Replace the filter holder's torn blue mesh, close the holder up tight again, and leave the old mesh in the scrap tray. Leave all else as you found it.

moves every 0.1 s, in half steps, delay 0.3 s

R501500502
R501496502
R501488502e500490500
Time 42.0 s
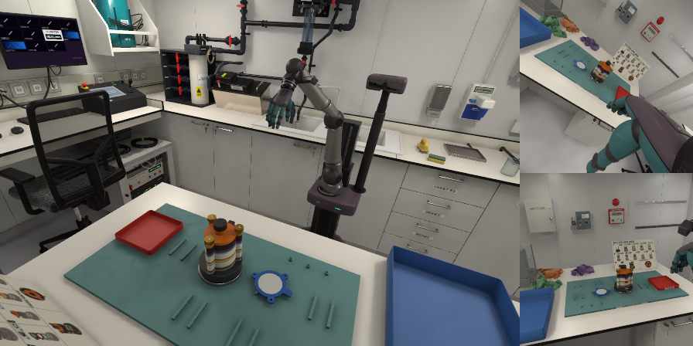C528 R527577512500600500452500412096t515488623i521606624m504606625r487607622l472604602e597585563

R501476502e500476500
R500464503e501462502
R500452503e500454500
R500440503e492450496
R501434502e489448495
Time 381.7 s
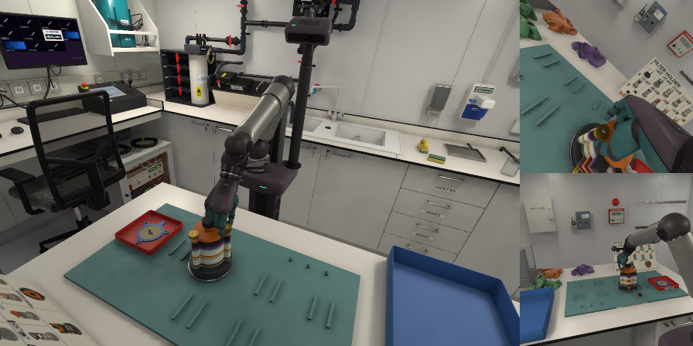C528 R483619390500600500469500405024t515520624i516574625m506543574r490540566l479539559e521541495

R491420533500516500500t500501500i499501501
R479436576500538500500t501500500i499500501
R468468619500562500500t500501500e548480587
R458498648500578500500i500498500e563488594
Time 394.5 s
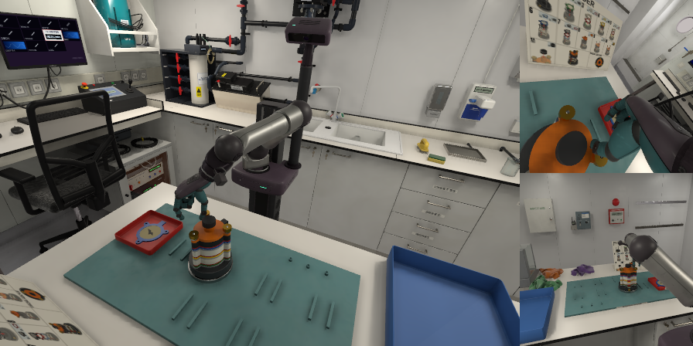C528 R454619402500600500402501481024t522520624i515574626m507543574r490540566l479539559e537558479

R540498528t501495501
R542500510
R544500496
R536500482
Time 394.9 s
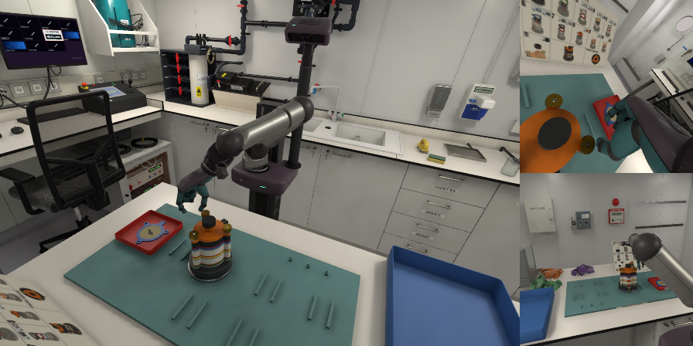C528 R456619410500600500402500481020t514523624i515574626m507543574r490540566l479539559e540556483

R525498471
R503498463
R482498464
R467500470
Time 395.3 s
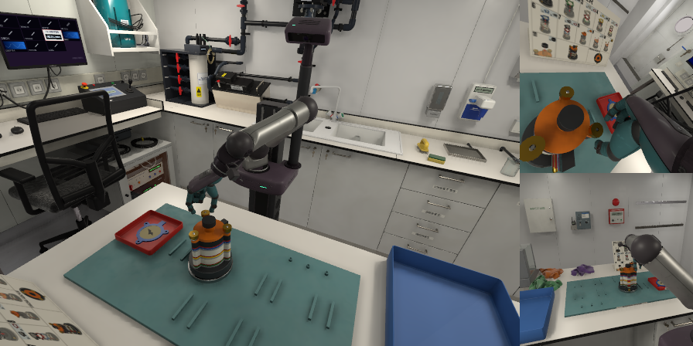C528 R463619408500600500402500481024t515520625i515574626m507543574r490540566l479539559e544556486

R460498479
R455498493
R453498507t500509499
R456498525t498511499
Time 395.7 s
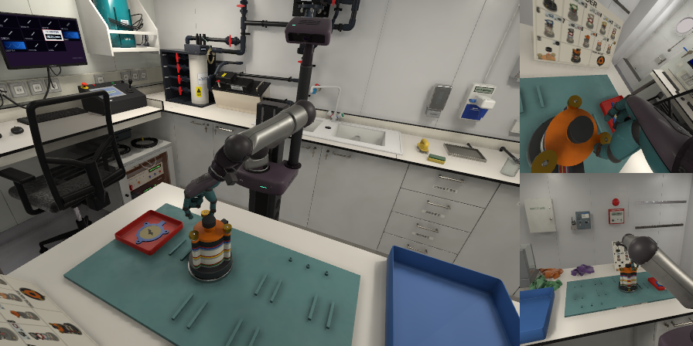C528 R461619402501600501402501481031t514513625i515574626m507543574r490540566l479539559e541559481

R463498539t494512498
R485498551t491508499
R511498551t493502499
R530498540t499497501
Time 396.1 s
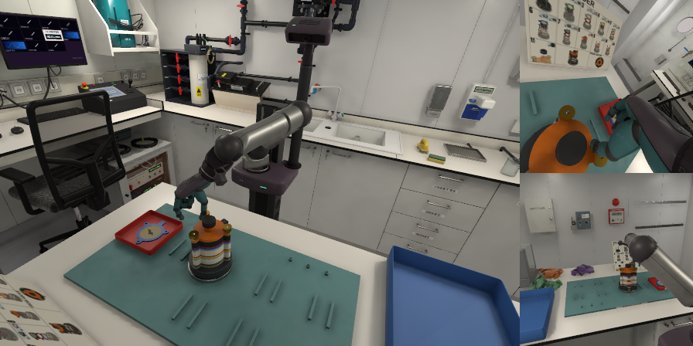C528 R454619402501600500402501481024t522520624i515574626m507543574r490540566l479539559e537559478

R540500528t501495501
R544500509
R543498495e527512509
R535498480
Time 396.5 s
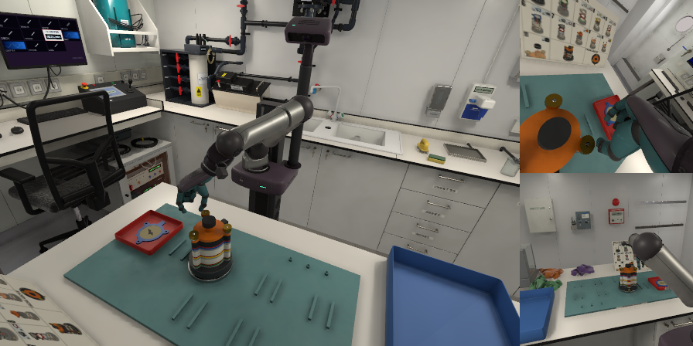C528 R456619410500600500402501481021t514523624i515574626m507543574r490540566l479539559e539555484

R524498472
R502500465
R482500464
R469500469
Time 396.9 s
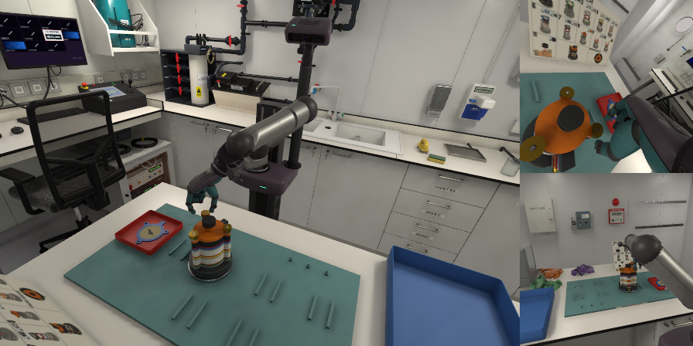C528 R463619408500600500402500481024t515520624i515574626m507543574r490540566l479539559e543556486

R460498479
R457498493
R454498509t500509499
R456498525t498511499
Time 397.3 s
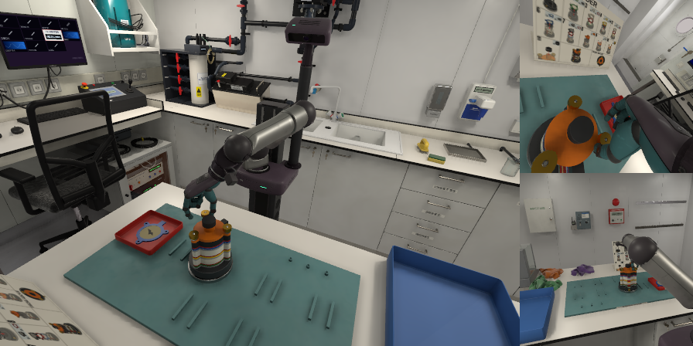C528 R461619402501600501402501481031t514513625i515574626m507543574r490540566l479539559e541559481

R463498539t494512499
R485498551t490509499
R509498552t492503499
R530498540t499497500
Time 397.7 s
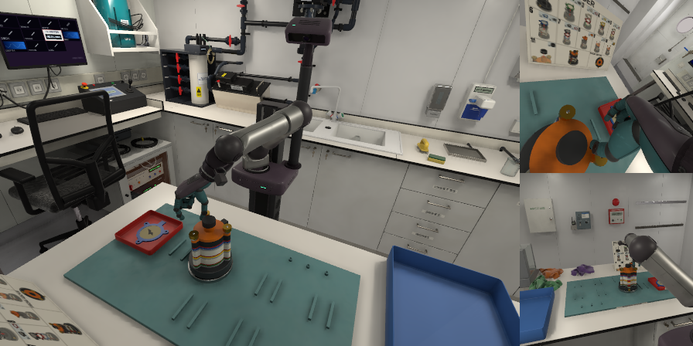C528 R455619402501600500402501481024t523519624i515574626m507543574r490540566l479539559e537559479

R540500528t501495501
R544500509t502495501
R543498495
R535498480
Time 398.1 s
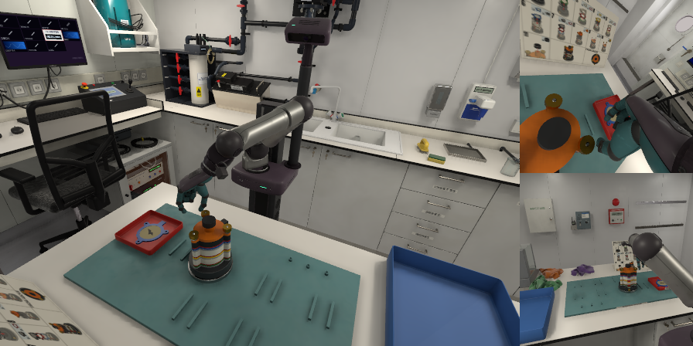C528 R456619410500600500402501481021t513523624i515574626m507543574r490540566l479539559e539556484

R526498473
R515500477
hold
hold
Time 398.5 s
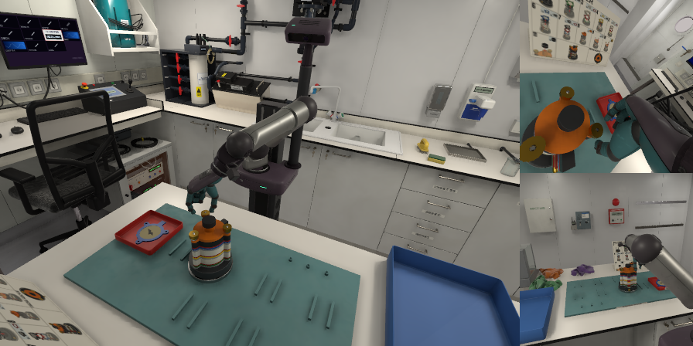C528 R463619408500600500402500481024t515520624i515574626m507543574r490540566l479539559e543556486

hold
hold
R499498503
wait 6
R486498490
R473498480498498501500e486514473
R462498474e478516465
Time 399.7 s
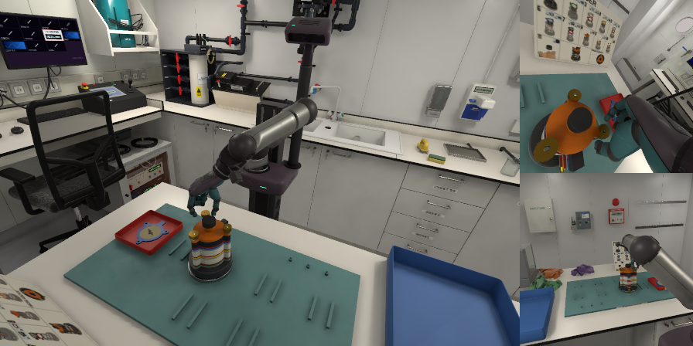C528 R464619406500600500402500481024t515520624i515574626m507543574r490540566l479539559e543557484

R458498479e477512468
R454498492t502506500e476504477
R453500507t500510499e479498489
R456500525t497513499
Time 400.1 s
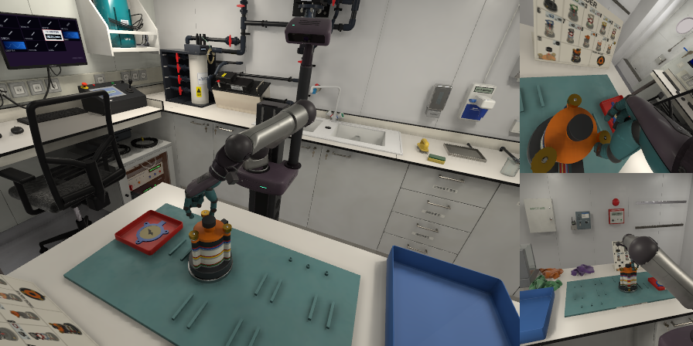C528 R461619403500600500402500480030t514514625i515574626m507543574r490540566l479539559e541559481

R466498541t494512499
R487498550t491507499
R510498550t495501500
R530500540t499497500
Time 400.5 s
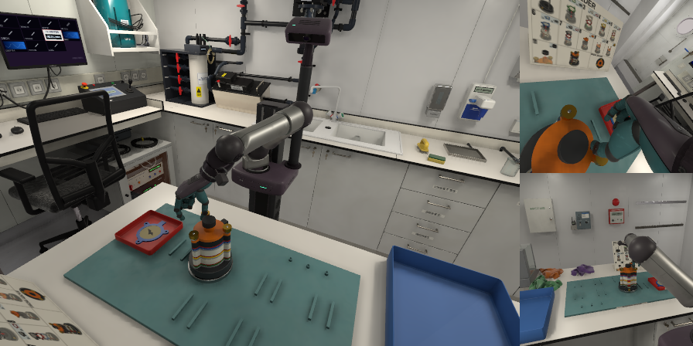C528 R455619401500600500402500480026t522518625i515574626m507543574r490540566l479539559e538559479

R540498528t501495501
R543498512
R544498496
R535500480
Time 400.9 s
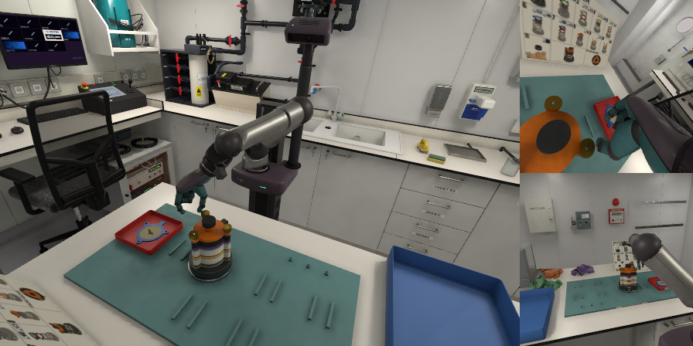C528 R455619409500600499402500480020t514523624i515574626m507543574r490540566l479539559e540556484

R523500470
R504500464
R482498464
R469498469500500500500
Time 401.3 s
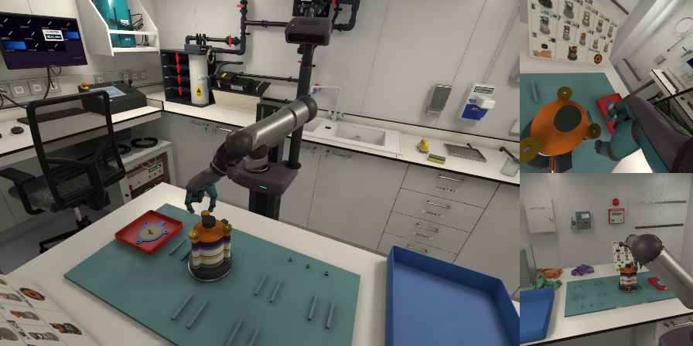C528 R462619409500600500402500480024t515520625i515574626m507543574r490540566l479539559e544556486

R460498479t501502499
R455498493t501506499
R453498507t501510499
R456498525t498513499
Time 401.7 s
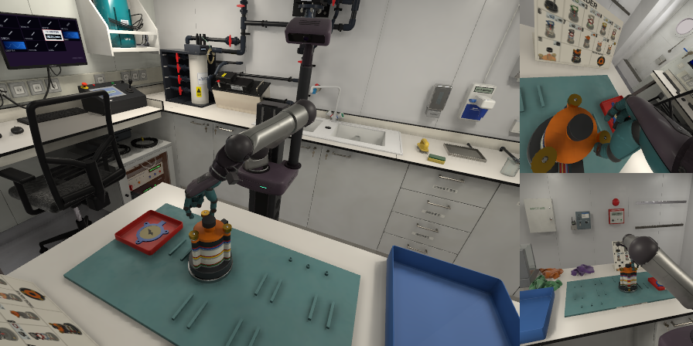C528 R461619403500600500402500480030t514514625i515574626m507543574r490540566l479539559e541559482

R463498539t494513499
R485498551t491509499
R510498550t494502499
R530498540t499497500
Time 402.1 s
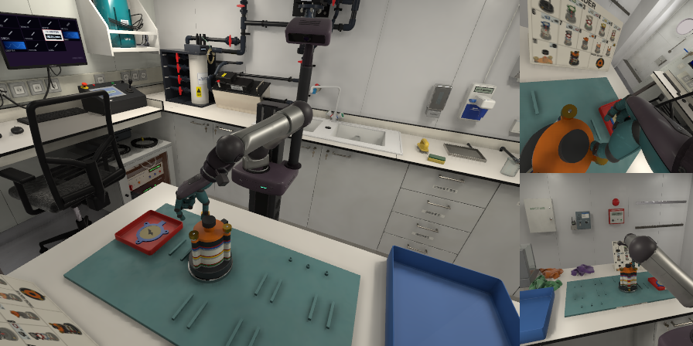C528 R455619402500600500402500480027t523517625i515574626m507543574r490540566l479539559e537559479

R540500528t501495501
R543500512t501495501e532506518
R542498497
R535498480
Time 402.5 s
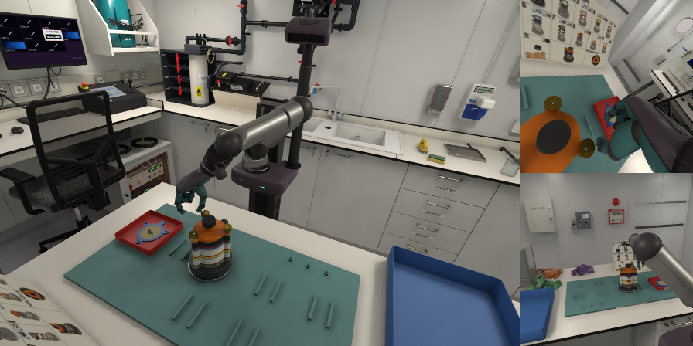C528 R455619409500600500402500480019t514524623i515574626m507543574r490540566l479539559e539555484

R525498469
R504500464
R482500464
R467500470
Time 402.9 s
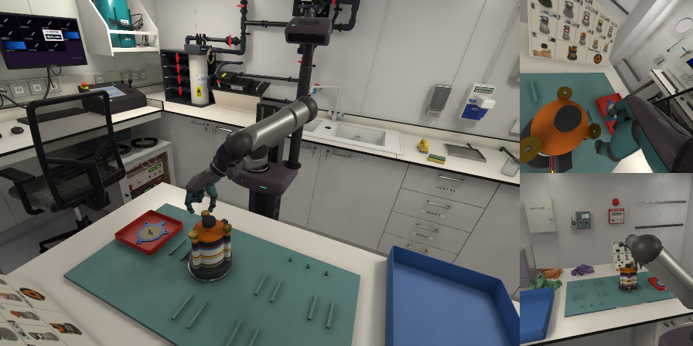C528 R462619409500600500402500480024t515520624i515574626m507543574r490540566l479539559e544557486

R460498479t501502500
R456498491t502507500
R453498507t501511499
R456498525t498513499
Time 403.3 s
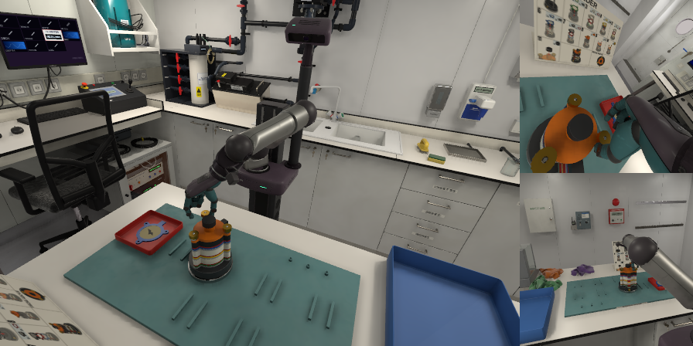C528 R461619403500600500402500480030t513514625i515574626m507543574r490540566l479539559e542559481

R463498539t495512499
R485498551t491508499
R510498550t495502500
R530498540t499497500
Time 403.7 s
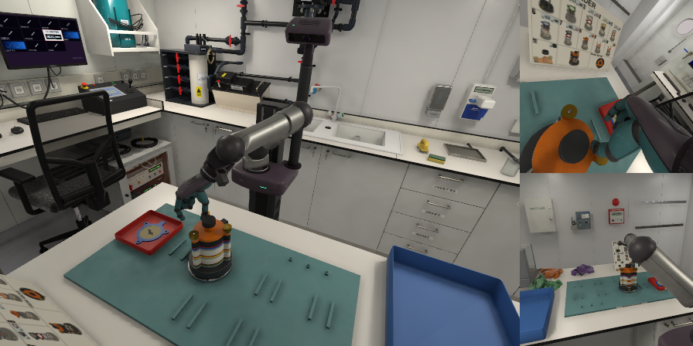C528 R455619402500600500402500480026t522518625i515574626m507543574r490540566l479539559e538559479

R540498528t501495501
R543500512
R544500496t501497500
R535500480
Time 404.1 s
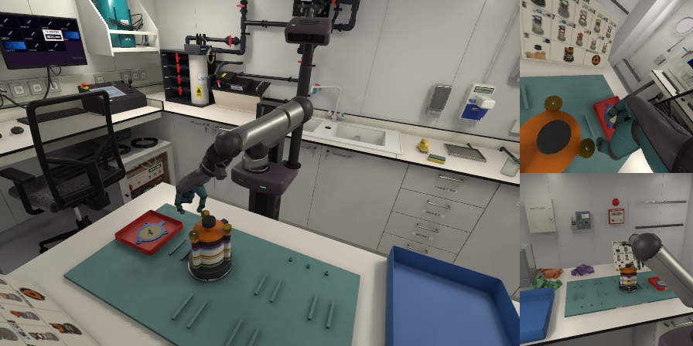C528 R455619409500600500402500480019t514524624i515574626m507543574r490540566l479539559e540556484

R525498469
R504498464
R482498464
R467500470
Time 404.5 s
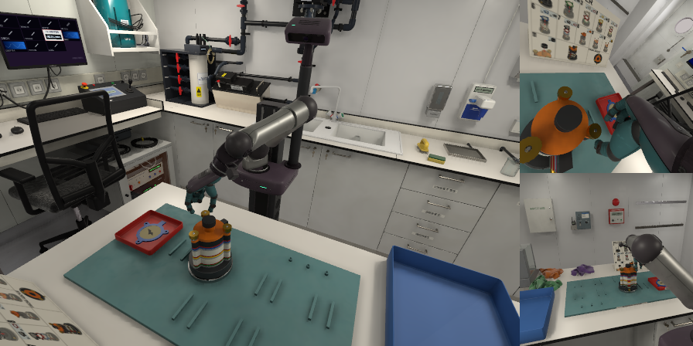C528 R462619409500600500402500480024t515520624i515574626m507543574r490540566l479539559e544556486

R460500479
R457500493t500506500
R454498509t500509500
R456498525t497512500e490496497
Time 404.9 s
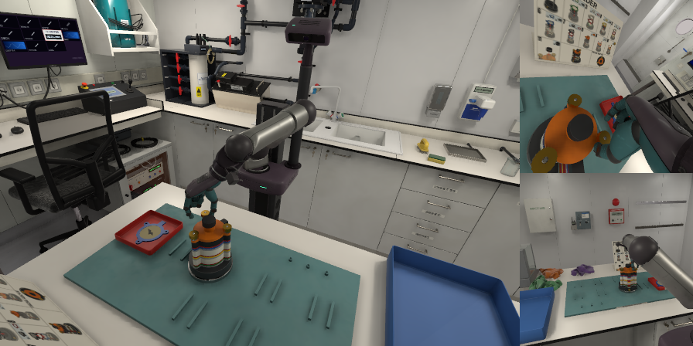C528 R461619403500600500402500480029t515514625i515574626m507543574r490540566l479539559e541559482

R463498539t494513499
R483498551t490511499
R507498553t490505499
R530498540t498498500
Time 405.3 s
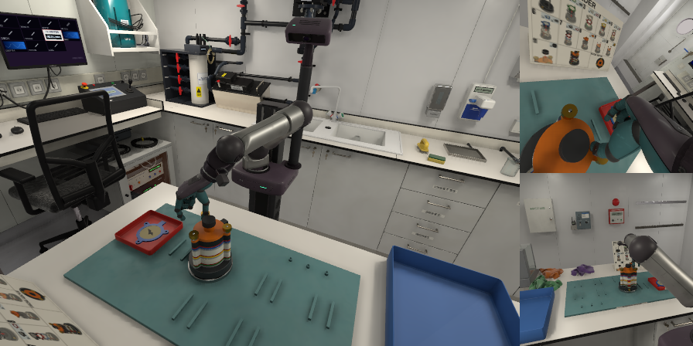C528 R455619402500600500402500480029t523515625i515574626m507543574r490540566l479539559e538559479

R540498526t501495500
R545500511
R544498496t502496500
R536498482
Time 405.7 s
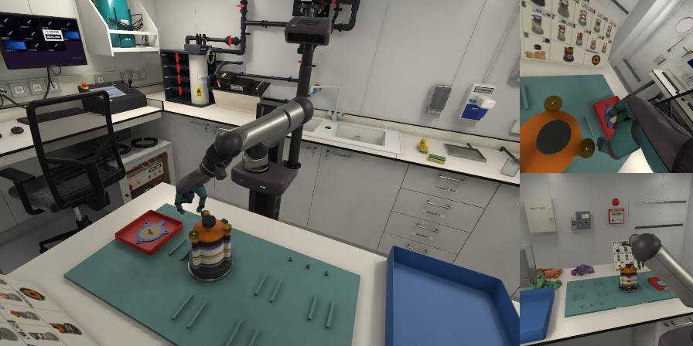C528 R455619409500600500402500480019t512525624i515574626m507543574r490540566l479539559e540556483

R526498473
R515500477
hold
hold
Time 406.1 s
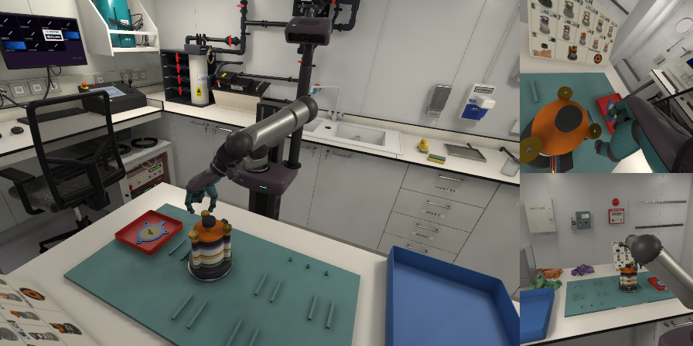C528 R462619409500600500402500480024t515520624i515574626m507543574r490540566l479539559e544557486

hold
hold
hold
hold
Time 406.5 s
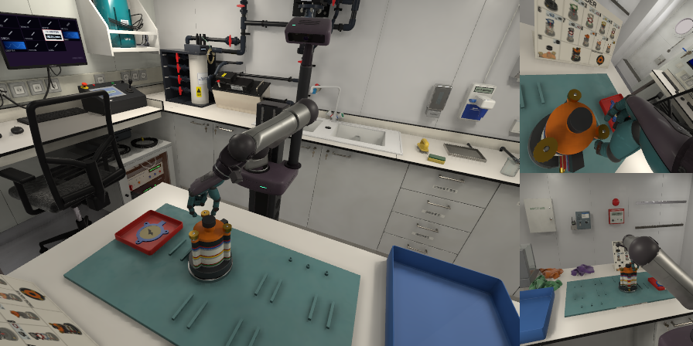C528 R464619406500600500402500480024t515519624i515574626m507543574r490540566l479539559e544558484

hold
R499496503
R499490503
R499480503
R499462503
R499448503
R499448503
R497458503
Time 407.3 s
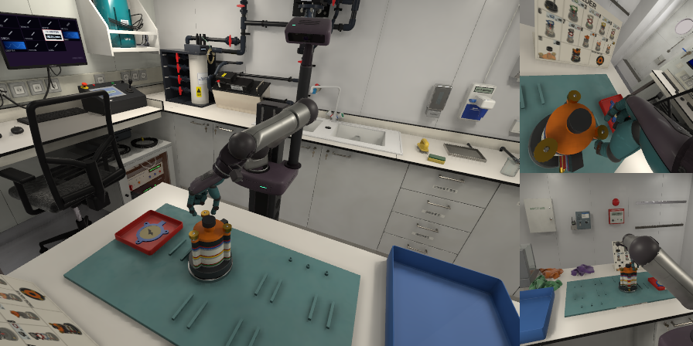C528 R464618406500600500402500480024t515519624i515574626m507543574r490540566l479539559e544558485

R497476503
hold
hold
hold
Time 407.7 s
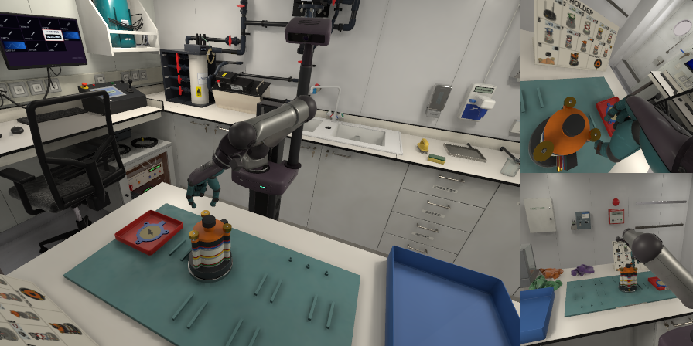C528 R464610406500600500402500480024t515519624i515574626m507543574r490540566l479539559e542555486

hold
Rt500497501i500505501
Rt500487502i500515501
Rt500477501i500525500
R500498504t500474498i500525497
Rt500481497i500516497
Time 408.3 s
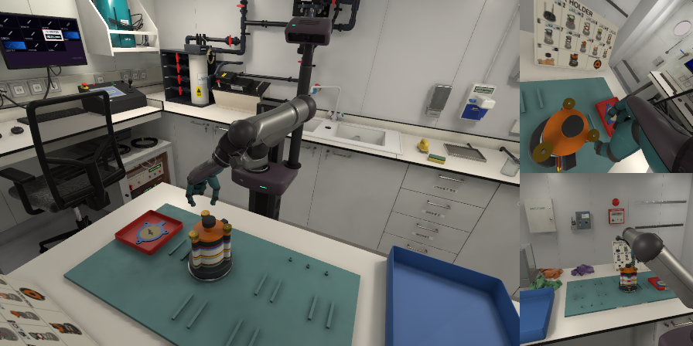C528 R464609406500600500402500480028t515517625i515577626m507543575r490540566l479539559e542555486

hold
hold
hold
R499500503503496501500t500501500i501500500
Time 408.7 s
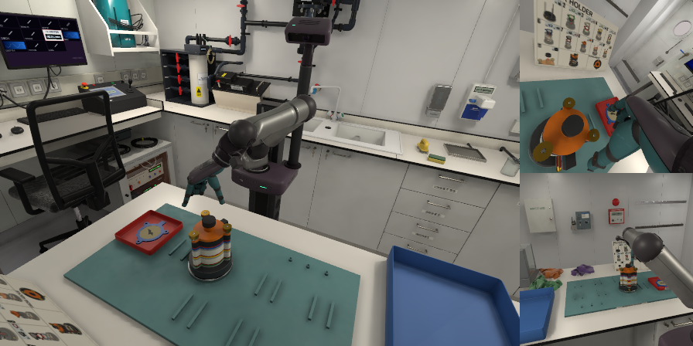C528 R464609406500600500402500480068t515490624i515602625m507543575r490540566l479539559e542555486

R499502503503490501500t500505501i500499500
R499504503505482502500t500509503i500494502m500500499r500500499
R499506503507476502500t500505501i500497500m499500500r500501500
R499506503510474503500t500508502i500496501m500500499
R499506503510472503500t500502499i500500499m500500501r500500501
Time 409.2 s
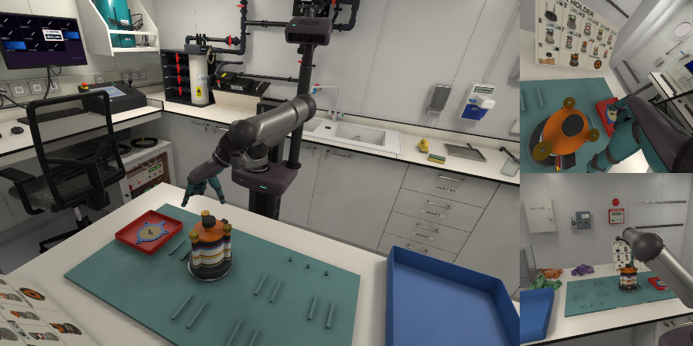C528 R464610406499600501402500478068t515490623i515602625m507543575r490540566l479539559e542555486

R499506503510472503500i500502499
R499506503508472504500t500501499
R501506502508474505500t500502500
R501506502508474505500t500505500i500498498m500500499
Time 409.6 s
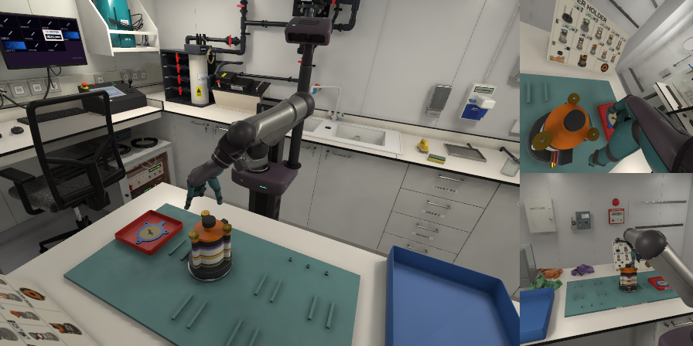C528 R464611406498600506406500465055t515498625i515594627m506543574r490541566l479539559e540553488

R501506502508472505500t500510501i500499500r500500499
R500508504508472505500t501523500i501484501m500500497r500500497l500500498
R500508504507472506500t500501498i500498498m500501500r500500499l501500500
R500506504507474506500t500499493i500497493m500500501r500500501l500500501e495490510
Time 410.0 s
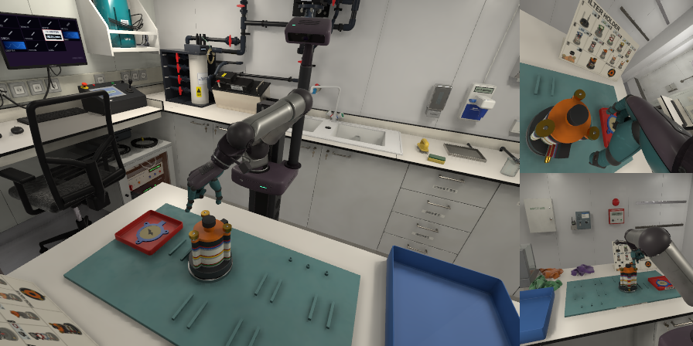C528 R464612406494599510413500451053t515500624i515594627m506543575r490540566l479539559e539550490

R501508504507472506500t499494492i499501489
R501508502507472506500t499499493
R501506504507472506500t500503492i500497492
R500506504507474506500t500508498i500494500m500500499r500500499l501500499
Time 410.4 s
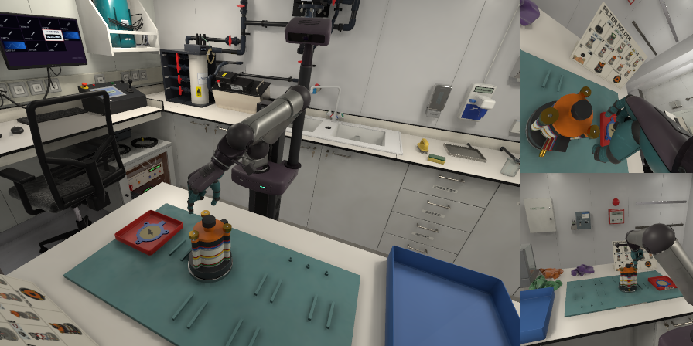C528 R463613406489598513422500437040t516510623i516585625m506544574r490540565l479539559e537548492

R500506504507474508500t501520495i502482496m500500497r500500497l501500498
R500506504505472509500t501505493i501497493m500501500r499500500l501500500
R501508504505472509500t501498493i500502493m500500501r500500501l500500501
R501508504505472509500t500493495i499506495
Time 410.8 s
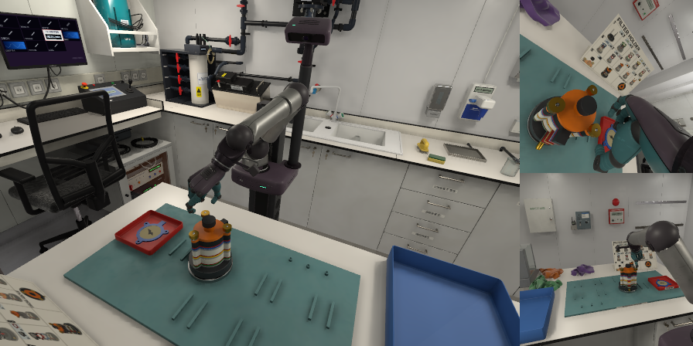C528 R464615406483597515433500426035t515512614i515581615m506543574r490540566l478539560e535546494

R500506504505474507500t500500498i500498498
R500508504505474507500t501504499i501497499
R500506504503476507500t501505500i501495500
R500504504503480507500t501506499i501494498m500500499r500500499l500500499
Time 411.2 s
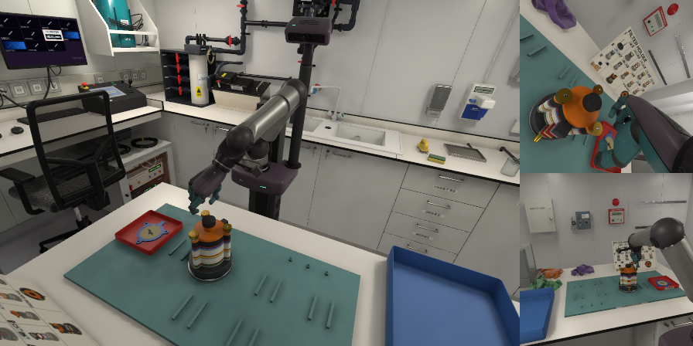C528 R464616406476596516445500416028t516517607i516577609m506544574r490540566l479539560e533543497

Rt500502500i500498500m499500500r499500500l500499500
R499500503501494502500t500504499i501494498m500500499r500500499l500500499
Rt500499501i500501501m500500501r500500501l501500500
hold
